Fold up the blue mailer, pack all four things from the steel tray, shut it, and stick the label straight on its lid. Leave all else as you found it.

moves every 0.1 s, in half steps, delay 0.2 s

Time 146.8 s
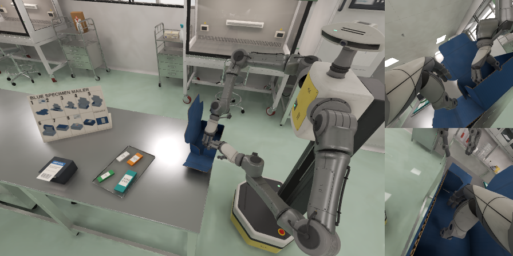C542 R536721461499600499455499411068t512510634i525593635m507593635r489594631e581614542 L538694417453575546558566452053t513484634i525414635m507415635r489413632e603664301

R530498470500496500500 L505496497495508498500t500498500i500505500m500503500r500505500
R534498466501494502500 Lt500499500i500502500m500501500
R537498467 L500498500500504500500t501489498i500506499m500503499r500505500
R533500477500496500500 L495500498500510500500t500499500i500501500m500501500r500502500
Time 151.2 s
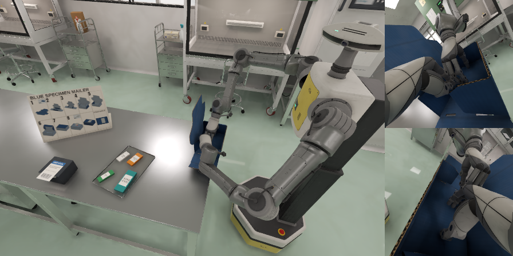C542 R539722469499600500453499412069t512509634i524594635m507594635r489594631e585615548 L525714449495590544510544411000t520445631i527441637m506456630r489445631e569669331

L500498500t502478487m500499500
Ri501499500 Lt502476486i493524489
Rt500498500i501500500m498499501 Lt503473483i491525487m500501499
Ri501501500 Lt503473483i492526487
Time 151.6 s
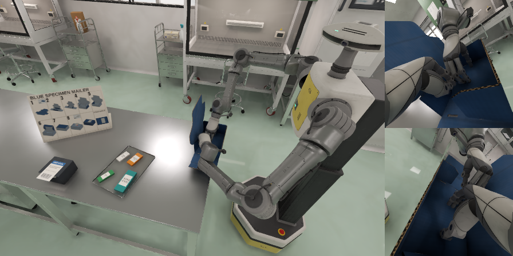C542 R539722469499600500453499412068t512509634i524592635m507594635r489594631e585615548 L524714449494590542513543411000t520445630i528442636m506455630r489445631e565666331

Rt500497500 Lt503473483
L498500501t503472483
Ri500501500 Lt503472482
L499500503t503473483
Lt503473483
Ri500502501m499500502 Lt503473483
L512488497500504500500t503473483
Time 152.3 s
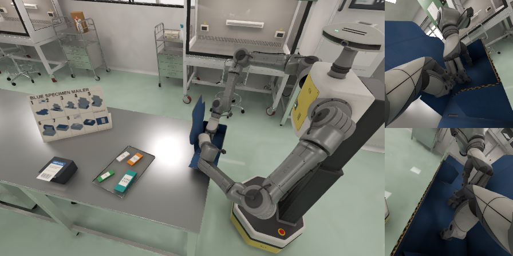C542 R539722469499600500454499411069t512508634i525593635m506593635r489594631e585615548 L524714449494590543513543411000t520445630i527441637m506456629r489445631e566666331

Ri500502500 L530468488500512500500t503473483
L533450482t503473483
L523440478499500498500t503473483
L513440472502490499500t502476486i493525488m500499501
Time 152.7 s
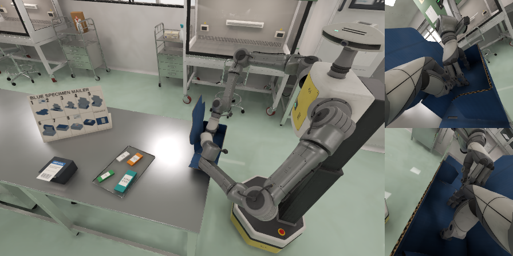C542 R539722469499600499454499411069t512509634i525594636m507594636r489594631e585615548 L528710447496590543509543410000t520445630i527441637m506456629r489445631e566664329

Ri500499500 L509450464505484502500t500491495i496515493m500493503r500497500
L512466456511482504500t498507502i498504497m501488505r500496500
L515482448518478505500t497516504i498496499m501484505r500493500
L517492443522476505500t498512504i498500500m501490504r500498500
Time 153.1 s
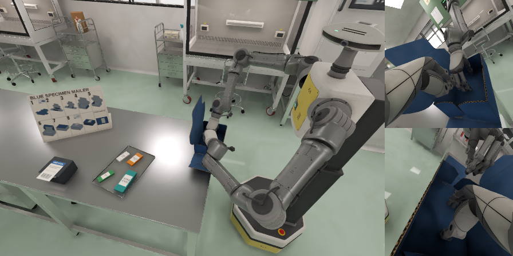C542 R539722469499600499454499411069t512508634i525594635m507593635r489594631e585615548 L531698440491589545516546412000t520445631i528441636m506453631r489443631e565652318

L517496443523474507500t498513503i499498499m500491502r500496500
L517496443521474507500i499498500r500498500
L516496441521474507500t499507500i499494500m500494500r500494500
Rm498501501 L511498453516478506500t499508500i500492500m500492500r500492500
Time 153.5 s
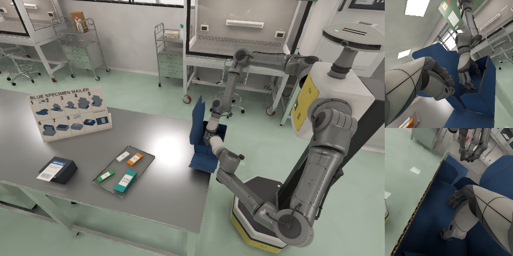C542 R539722469499600500454499411069t512508634i525594635m507593635r489594631e585616548 L534695428479580555528560425004t517460634i525439635m506439635r489438631e585660306

L505502478508488503500t498510500i500490500m500490500r500490500
Lm500492500
Rt499496501 L497504504500498500500
hold
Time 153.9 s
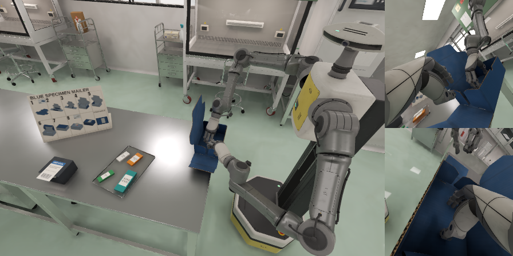C542 R539722469499600500454499411069t512509634i525594635m506594635r489594631e585616548 L536694420469574560535567435025t515470634i525429635m506429635r489428631e609672305

hold
Rt499497500m500500501 L520500495501484502500t500503500i500498500m500498500r500498500
R501524511t500505499i500496500m500498500 L539500488504468505500t500501500i500499500m500499500r500499500
Rt500514499i500492500m500496500 L549500486507464505500t499504500i500496500m500496500r500496500
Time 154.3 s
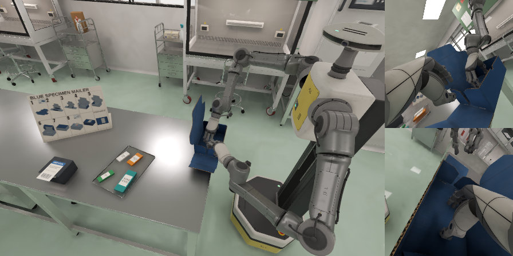C542 R539722469499600500454500411069t512509635i525593635m506593635r489594631e585615547 L535694420468574559536567436029t515472634i525426636m506426635r489426631e610673306

R503522510t501521498i499488500m500494500 L548502488506464504500t500501500i500499500m500499500r500499500e553500490
Rt501516499i499490500m500495500 L537504489509464500500t499504500i500496500m500496500r500496500e555512503
Rt500511499i499494500m500498500 L524508491514466498500t499507500i500494500m500494500r500493500e570532522
Rt500506500i499497500m500502500 L515512490519470493500t498510500i500490500m500491500r500490500e577542536
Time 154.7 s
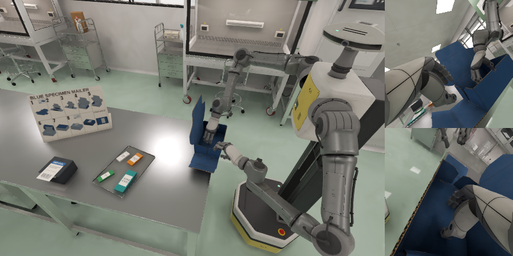C542 R539722470499600500453500412062t512512634i525591636m506590635r489594631e585615548 L545694416451570551550571451035t514475634i525423636m506423635r489423631e620671302

Rt500502500i500498500 L506516490522472491500t498511500i500489500m500490500r500490500e573542540
Rt499501500i500499500m500503500 L505516491522472491500t498511500i500489500m500489500r500490500
Rt499499500i499500500 L503516492522472490500t498510500i500490500m500489500r500490500
Ri500501500 L505516491523472489500t498510499i500490499m500489500r500489500
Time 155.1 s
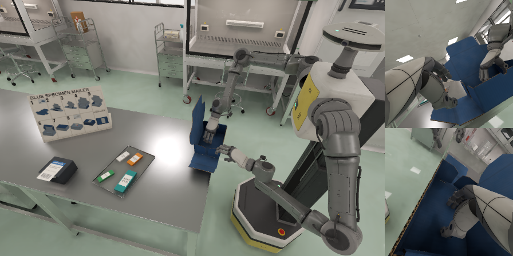C542 R539722470499600500453500412061t512513634i525591635m506590635r489594631e585615548 L547697413443565550563574475059t512487634i525411636m506412635r489411631e636679308

Rt499499500 L505516491524472491500t498510499i500490499m500490500r500490500
R502520504t499498501m500502501 L503514492524472491500i500493500
Ri500502501 L503516492522472490500r500497500
L505516491522472490500e541520549
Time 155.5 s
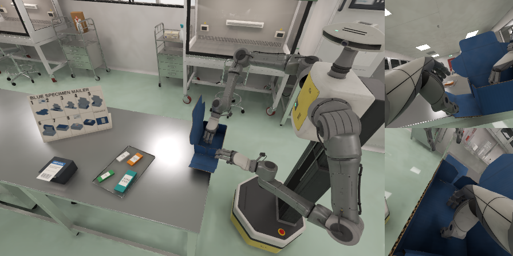C542 R539722470499600500453500412062t512512633i525591635m506591635r489594631e585615548 L548700411437561548571571503085t510499634i525398635m507398635r489398631e649685318

L505514493523472489500e538518551
Rt499497500i500503500 L504514494523472489500e537516553
L503516492522470490500
L505516491522470490500
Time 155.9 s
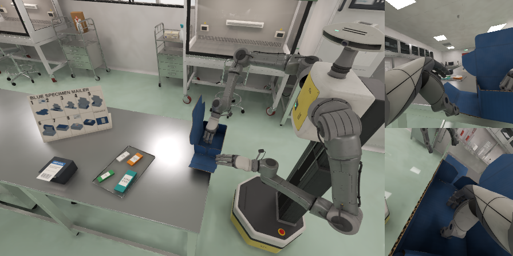C542 R539722470499600500453500412062t512513634i525590636m506591635r489594631e585615548 L548703409432558545573562530089t510502633i525396635m507396635r489396631e658690329

L505514491524472491500
L503514492524472491500
L503516492522472490500e522510556
L504520489522472490500e505510533
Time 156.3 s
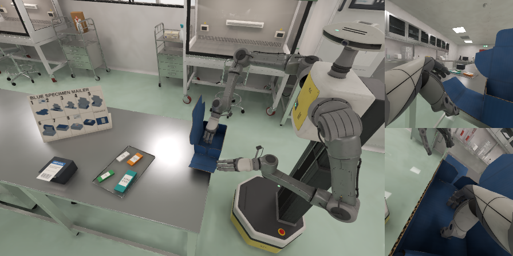C542 R539722470499600500453500412062t512512634i525590635m506591635r489594631e585615548 L549706407427556540568548555089t510502633i525396635m507396635r489396631e666693341

L505524487523474489500e496508520
L504528485525474488500e490508511
L506530484525474488500e480508501
L507530481523474489500e483506502
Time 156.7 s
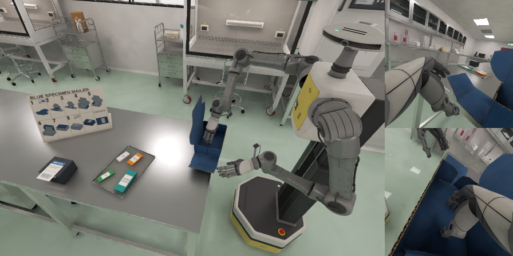C542 R539722470499600500453500412062t512512634i525590635m506591635r489594631e585615548 L550711404424555535558531576089t510502633i525396635m507396635r489396631e668695349

L505530482523474489500e486506507
L504530485525474488500e487508511
L506534486525474488500e499508525
L507544492523472489500e508508545
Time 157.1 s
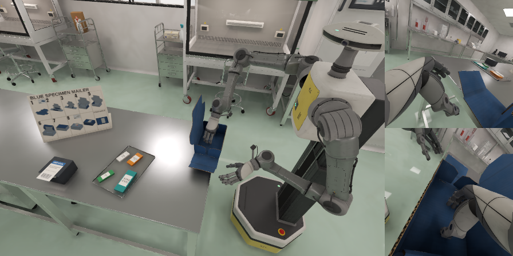C542 R539722470499600500453500412062t512512634i525590635m506591635r489594631e585615548 L551718400422555531543511590089t510502633i525396635m507396635r489396631e665696350

L504552498520472490500
L487542506515478495500
L469526510511486495500
L458512514
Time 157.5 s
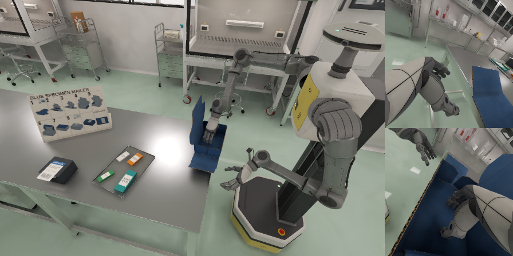C542 R539722470499600500453500412062t512512634i525590635m506591635r489594631e585615548 L552728398420555524524492597089t510502633i525396635m507396635r489396631e665698358

L450504515502498499500
L448500516e450516520
L451498514
L470498508
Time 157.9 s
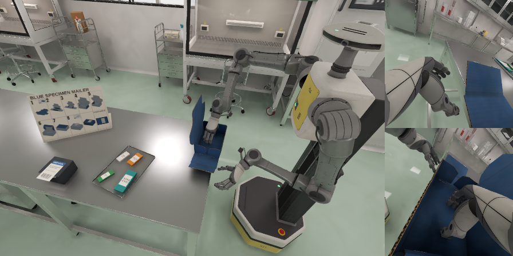C542 R539722470499600500453500412062t512512634i525590635m506591635r489594631e585615548 L542730401420555523519488597089t510502633i525396635m507396635r489396631e658701365

hold
hold
Li501501500
L497496499498502501500
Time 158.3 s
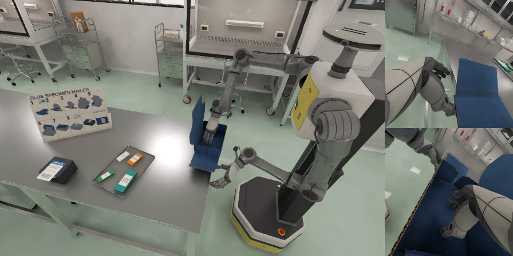C542 R539722470499600500453500412062t512512634i525590635m506591635r489594631e585615548 L537730403420555523519488597089t510502633i524396635m507396635r489396631e652703368

L493474499490512503500t500500501
L487452500483522506500i502501500
L482448504479526508500i503502500e478498450
L477454511478530509500t500499500i507503501e461498437
L482462513478528510500e462496439
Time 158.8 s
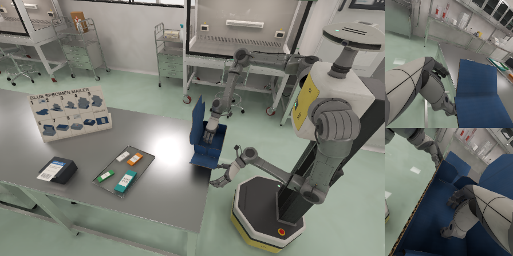C542 R539722470499600500453500412062t512512634i525591635m506591635r489594631e585615548 L537725402421556524526495596091t510502634i519394634m506396635r489396631e652702365

L488466512478526510500t500497500i500499500
L492468515478526510500
L492470515478524510500
L493472517478524510500
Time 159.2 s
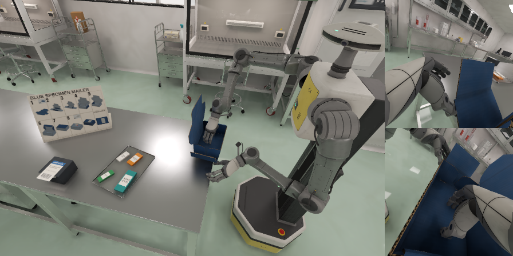C542 R538722470499600500453500412062t512513634i524591635m506591635r489594631e585615548 L533717405423556530544513589090t510503634i525397635m506396635r489396631e645702353

L493474517479522508500t500497500
L496482511489512505500
hold
L499498503500500500500t500497501
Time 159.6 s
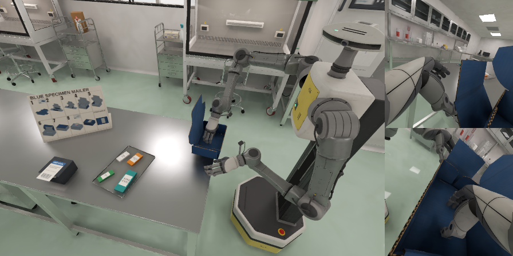C542 R538722470499600500453500412062t512513634i524591635m506591635r489594631e585615548 L531711408425556535558531576090t510503633i525396635m506396635r489396631e640700345

L498498501
hold
L499496503500502500500t501496501
L494490512491510504500
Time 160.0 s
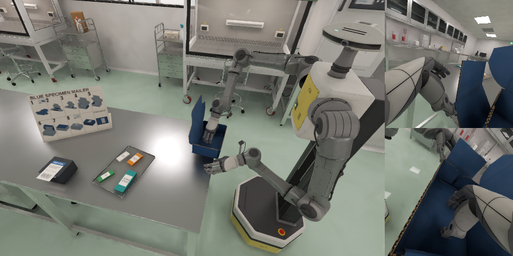C542 R538722470499600500453500412062t512513634i524591635m506591635r489594631e585615548 L531711409425556535558533574090t510502634i525396635m506396635r489396631e639700345

L491480522482520509500e466492472
L488476526478524509500e458488467
L488476526476524509500e458488469
L495480527476524509500
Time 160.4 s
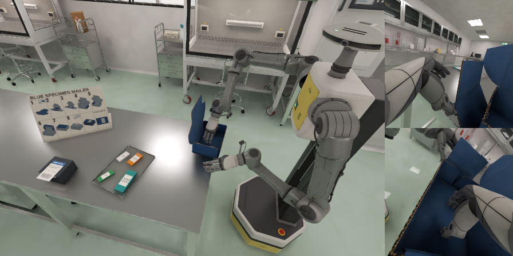C542 R538722470499600500453500412063t512513634i524591635m506592635r489594631e585615548 L530709411426556537563540567089t510502634i525396635m506396635r489396631e636699341

L501480530474524510500t500499500
L502480532474524510500
L502482532475524512500t500501499
L505484533475522512500
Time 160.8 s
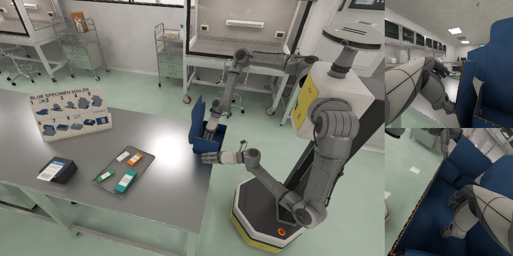C542 R538722470499600500453500412063t512512634i524591635m506591635r489594631e585615548 L529704417428558539570556545086t510499634i525396635m506396635r489396631e628696335

L506486535474522510500
L507488537473522509500t500502500e458488487
L507488532476520509500t500503500
L505492520485514505500
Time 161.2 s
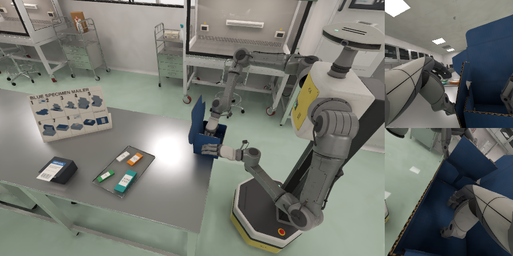C542 R538722470499600500453500412063t512512634i524591635m506591635r489594631e585615548 L530701424430560540570569520086t511499634i525396635m506396635r489396631e621694332

L502496508t500502500
hold
hold
L499500507495514498500
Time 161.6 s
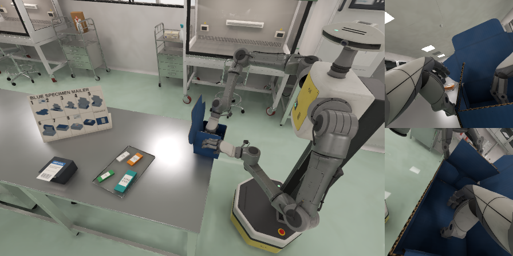C542 R538722470499600500453500412063t512512634i524591635m506591635r489594631e585615548 L531699429431561539568573504089t510502634i525396635m506396635r489396631e615692330

L497502512488528497500
L496502511483532497500
L496500511483532497500e442456459
L497500512487534495500e441452460
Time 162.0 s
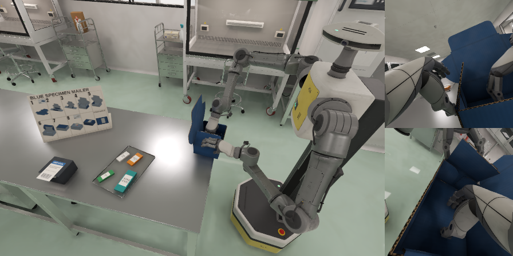C542 R538722470499600500453500412063t512512634i524591635m506591635r489594631e585615548 L531699430436564543569573493089t510502634i525396635m506396635r489396631e611689326

L496500511492534493500t500499500e445452464
L495500509494534487500t500499500
L497502508497534484500
L497502508498532483500
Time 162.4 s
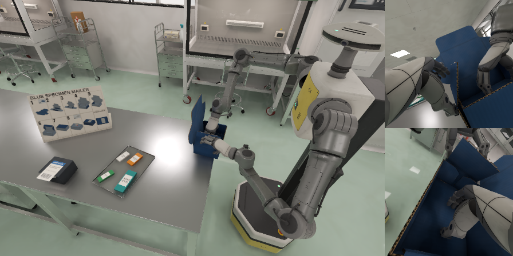C542 R538722470499600500453500412063t512512634i524591635m506591635r489594631e585615548 L530700433450571550566569469090t510502634i525396635m506396635r489396631e599679317

L497502508498532483500
L495504509498532481500
L495504509495530480500i500501501
L494504512491526478500
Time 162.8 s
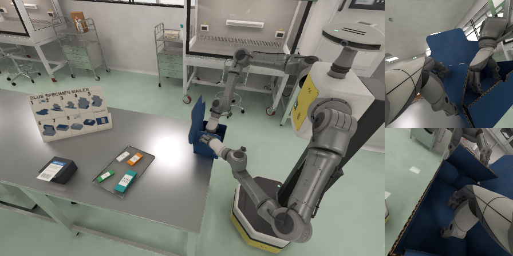C542 R538722470499600500453499412063t512512634i524591635m506591635r489594631e585615548 L531701435473576559564560451089t510502634i525396635m506396635r489396631e589669312

L495506513486524476500
L495508513481520474500
L493510512477514476500i501501500
L493512512472508478500
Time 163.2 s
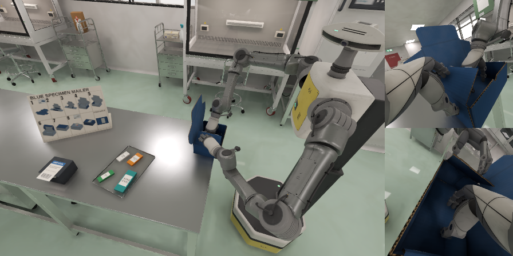C542 R538722470499600500453500412063t512512634i524591635m506591635r489594631e585615548 L531703437498582557561546435089t510502634i524396636m506396635r489396631e573654312

L494514512468504480500i500500499
L495514509464496486500e409372577
L495514504463492493500e422382587
L496518500465492497500i500499500r497506502
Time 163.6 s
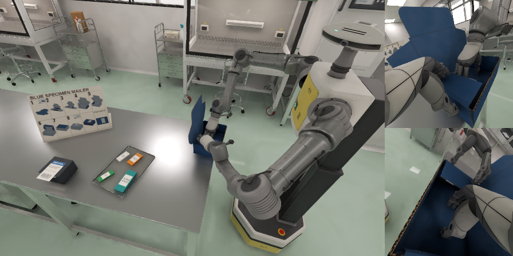C542 R538722470499600500453500412063t512512634i524591635m506591635r489594631e585615548 L530705439516590541562523425088t510502634i525397636m507396635r490394630e552631322

L496524495467498500500r495507502
L499516494474512506500r496508502
L505510491481524511500r496507502
L508508489485530516500r496507502
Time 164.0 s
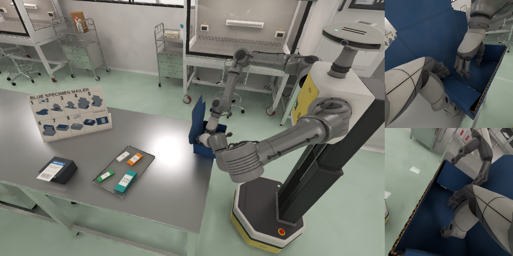C542 R538722470499600500453500412063t512513634i524591635m506592635r489594631e585615548 L529708439516597520565505424089t510502634i525396635m507396635r491392630e540611337

L510510489487532515500r496508502
L510510489486532513500r498510502
L508508489488530512500
L506506495493518508500r500511501
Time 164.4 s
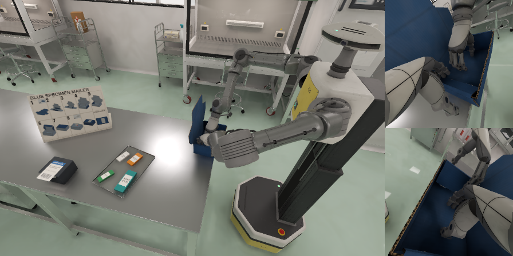C542 R538722470499600500453500412063t512512634i524591635m506592635r489594631e585615548 L529709436506600506547503412089t510502634i525396635m507396635r487392631e537605342

hold
Lr501510501
hold
L503502501501502497500t500498500i500503500m500502500r502504500
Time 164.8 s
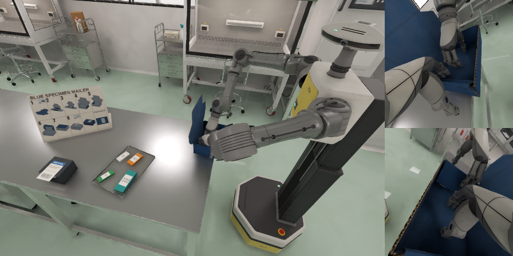C542 R538722470499600500453500412063t512513634i524591635m506592635r489594631e585615548 L530711434500600501534501406089t510502634i525396635m507396635r486395631e536602345

L501504502502514499500t500497500m500501500r501501500
L500506504503528501500t500486501i500508501m500504500r501502500
L496506506504534498500t501485501i500509501m500505500
L494506505504536498500t500493500i500504500m500504500r500502500
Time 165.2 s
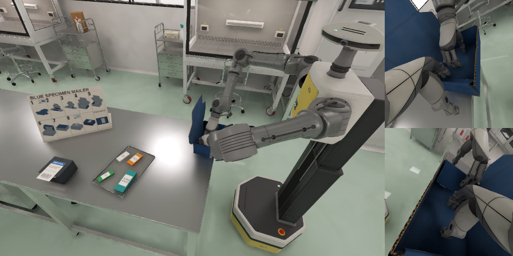C542 R538722470499600500453500412063t512512634i524591635m506592635r489594631e585615548 L530711434500600501530501405085t510500634i525399635m507397635r488395631e536603344

L494506505504536500500t499498499i500503499m500504500
L494506505504536500500t499498499i500503499m500505500r500501500
L495506504504534498500t500497500i500504500m500506500r500501500
L494504505504534498500t500495500i500505500m500507500
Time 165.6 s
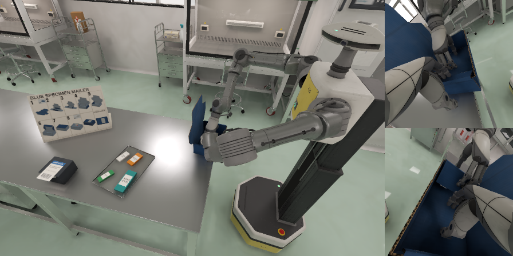C542 R538722470499600500453500412063t512512634i524591635m506591635r489594631e585615548 L528712435500600504504504400068t512488634i525406635m507401635r489397631e537606343

L494506505504532498500t500496500i500505500m500506500r500501500
L493506503502528499500t500496499i500505500m500505500r500502500e497528512
L495506503500518500500t500496499i500505500m500504500e498520510
L497506504500506500500t500496500i500505500m500504500
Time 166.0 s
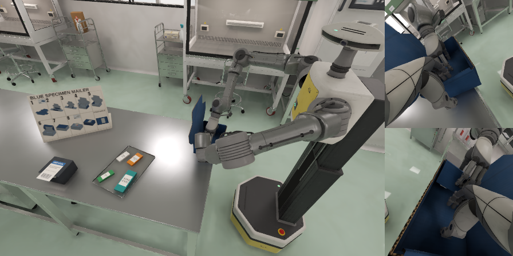C542 R538722470499600500453499412063t512512634i524591635m506591635r489594631e585615548 L527713436502600506478507403058t513484634i525411635m506408635r489398631e536611345

L496506506t500497500i500505500m500504500r500502500
L495506504t500497500i500505500m500504500
L495506504t500497500i500505500m500504500
L495508503t500497500i499505500r500501500
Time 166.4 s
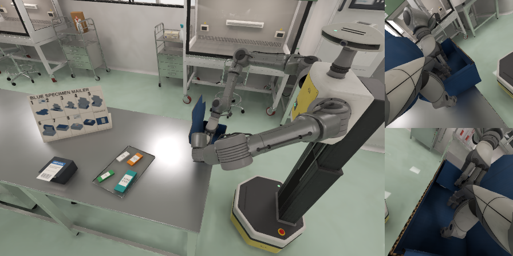C542 R538722470499600500453500412063t512512634i524591635m506591635r489594631e585615548 L526714437503600507470507405049t514479634i525415635m506413635r489400631e536614346

L494520501t500497500i499505500m500503500r500501500
L494530501t500497500i499505500m500503500r500501500
L497522499t500497500m500503500r500502500
Lt500495499i500505499m500503500
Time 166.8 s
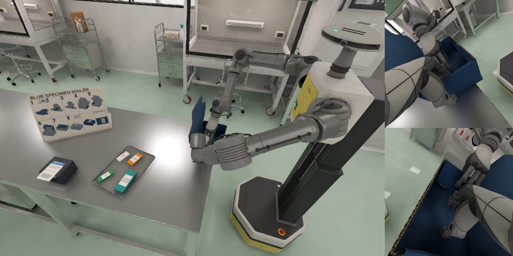C542 R538722470499600500453500412063t512512634i524591635m506591635r489594631e585615548 L525716437503600507471507405042t514476634i525419635m506417635r489401631e536616347

Lt500494499i500506499m500504500r500502500
Lt500494499i500507499r500502500
Lt500494499i500507499m500504499r500502500
Lt500494499i500507499m500504499r500502500
